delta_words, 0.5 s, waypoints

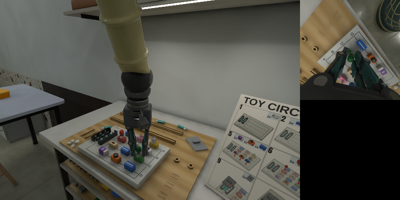R -33 325 426, 1 100 0, -100 1 4, 21. Camera 1213, 0 35 94, 100 -1 0

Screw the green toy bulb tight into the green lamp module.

R left 1 near 2 ccw 67
